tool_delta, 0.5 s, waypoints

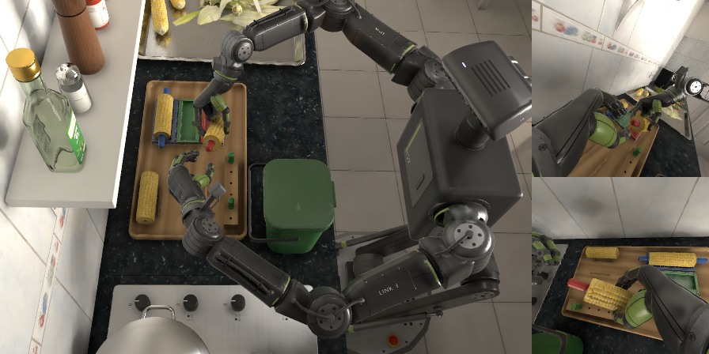R -54 1079 778, 27 69 -68, -91 42 6, 38, tips 8 21 123, 24 73 125, 7 76 126, -10 43 56, -22 42 51. L -79 1011 641, 35 45 82, 87 17 -46, 26, tips 15 -26 124, 24 -68 126, 6 -67 125, -10 -40 66, -22 -39 60. Base. Camera 1227, 6 86 51, 100 -7 0

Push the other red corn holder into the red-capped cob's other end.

R441525477477471488486t508532490i498484496m498483495r500500500l501499501 L469542512481476503501t500500500i500500500r500500500l500500500 B500500500
